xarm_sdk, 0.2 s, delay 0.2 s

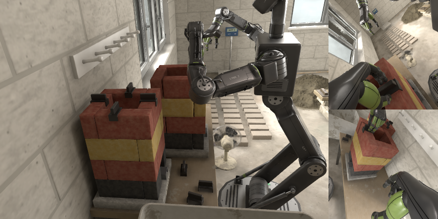R 355 -301 462, 0 0 -100, 58 81 0, 44, tips 15 6 125, 15 87 125, 6 44 74, -10 40 66, -21 39 59. L 366 77 454, 0 -1 -100, -16 99 -1, 30, tips 15 -24 124, 23 -69 125, 6 -69 125, -10 -42 61, -22 -40 55. Base. Camera 155 1264 813, 30 -85 -44, -95 -30 -7
right.set_servo_cartesian([355.0, -301.1, 462.1, -179.9, 0.0, 144.5])
right.set_gripper_position(390)
right.move_thumb(15.1, 6.2, 124.7)
right.move_index(15.3, 86.7, 125.5)
right.move_middle(6.2, 43.8, 74.4)
right.move_ring(-9.9, 39.8, 66.0)
right.move_little(-21.4, 38.8, 59.2)
left.set_servo_cartesian([365.5, 77.2, 454.4, -179.6, -0.1, -170.9])
left.set_gripper_position(267)
left.move_thumb(14.8, -24.2, 124.2)
left.move_index(23.3, -69.1, 125.2)
left.move_middle(6.4, -69.5, 125.1)
left.move_ring(-9.8, -41.8, 60.9)
left.move_little(-21.7, -39.7, 55.0)
base.move(0.0, 0.0, 0.0)

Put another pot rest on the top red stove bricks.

right.set_servo_cartesian([355.3, -301.1, 462.0, -179.9, 0.0, 144.5])
right.set_gripper_position(393)
right.move_thumb(15.3, 5.6, 124.8)
right.move_index(15.2, 87.5, 125.5)
right.move_middle(6.2, 43.8, 74.6)
right.move_ring(-10.0, 40.0, 65.5)
right.move_little(-21.2, 38.7, 59.1)
left.set_servo_cartesian([365.5, 78.2, 469.7, -179.6, -0.2, -170.9])
left.set_gripper_position(263)
left.move_thumb(15.0, -23.9, 124.2)
left.move_index(23.2, -68.9, 125.2)
left.move_ring(-9.7, -40.2, 65.4)
left.move_little(-20.6, -38.7, 58.0)
